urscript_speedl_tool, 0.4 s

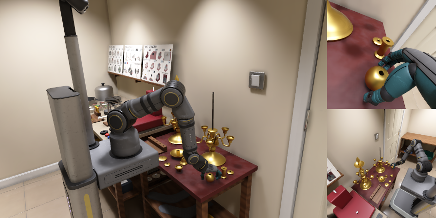R 197 681 952, -2 95 31, 100 0 6, 60, tips 12 3 104, 20 75 106, 5 75 105. Base. Camera 704, -2 31 95, 100 6 0

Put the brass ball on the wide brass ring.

speedl(in_tool([0.000, 0.000, 0.000, 0.00, 0.00, 0.00]), a=5)
rq_move(116)
set_thumb([0.000, 0.016, 0.000])
set_index([0.000, -0.013, 0.000])
set_middle([0.000, -0.017, 0.001])
set_base([0.000, 0.000, 0.000])
